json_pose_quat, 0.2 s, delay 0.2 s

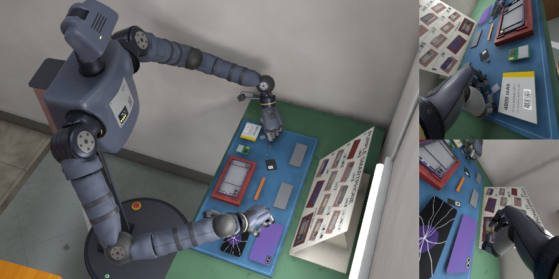R 621 -160 106, 44 5 -90, 32 92 21, 8, tips 17 31 106, 18 63 108, 7 44 74, -9 40 66, -21 39 59. L 550 299 4, 1 0 -100, -46 89 -1, 10, tips 17 -29 105, 18 -66 108, 6 -43 74, -10 -40 66, -22 -39 60. Camera 719 -955 1548, -20 60 -78, 96 26 -5
{"right": {"position": [0.621, -0.160, 0.106], "rotation": [0.215, 0.183, 0.957, 0.067], "gripper": 0.008, "thumb": [0.017, 0.031, 0.106], "index": [0.018, 0.063, 0.108], "middle": [0.007, 0.044, 0.074], "ring": [-0.009, 0.040, 0.066], "little": [-0.021, 0.039, 0.059]}, "left": {"position": [0.550, 0.299, 0.004], "rotation": [0.004, -0.239, 0.971, -0.002], "gripper": 0.010, "thumb": [0.017, -0.029, 0.105], "index": [0.018, -0.066, 0.108], "middle": [0.006, -0.043, 0.074], "ring": [-0.010, -0.040, 0.066], "little": [-0.022, -0.039, 0.060]}}

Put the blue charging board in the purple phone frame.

{"right": {"position": [0.622, -0.160, 0.105], "rotation": [0.214, 0.183, 0.957, 0.067], "gripper": 0.007, "index": [0.017, 0.063, 0.108], "middle": [0.006, 0.043, 0.074]}, "left": {"position": [0.549, 0.299, 0.001], "rotation": [0.002, -0.239, 0.971, -0.001], "gripper": 0.004, "thumb": [0.017, -0.033, 0.106], "index": [0.018, -0.059, 0.108], "middle": [0.006, -0.044, 0.074], "ring": [-0.010, -0.040, 0.067], "little": [-0.021, -0.040, 0.059]}}
